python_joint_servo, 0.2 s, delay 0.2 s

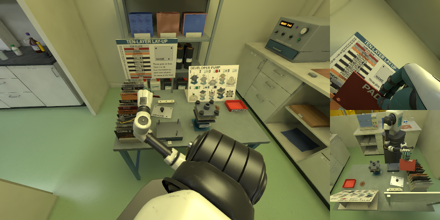R joints -1 13 109 -72 -56 70, 461 -415 280, 51 -69 -51, 36 -37 86, 0, tips 16 41 123, 21 53 125, 5 52 124, -13 51 121, -27 50 109. Torso joints 441. Base. Head -52 46. Camera 41 -68 706, 43 -55 -72, -78 -62 0
arm.servo_j([-0.018, 0.229, 1.904, -1.253, -0.974, 1.216])
arm.gripper.move(0.000)
arm.move_thumb(0.016, 0.041, 0.123)
arm.move_index(0.021, 0.053, 0.125)
arm.move_middle(0.005, 0.052, 0.124)
arm.move_ring(-0.013, 0.051, 0.121)
arm.move_little(-0.027, 0.050, 0.109)
torso.move(0.441)
base.move(0.000, 0.000, 0.000)
head.move(-0.902, 0.799)

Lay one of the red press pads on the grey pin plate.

arm.servo_j([-0.215, 0.282, 1.776, -1.676, -1.124, 1.718])
arm.move_thumb(0.020, 0.074, 0.104)
arm.move_index(0.019, 0.032, 0.114)
arm.move_middle(0.004, 0.045, 0.120)
arm.move_ring(-0.012, 0.049, 0.120)
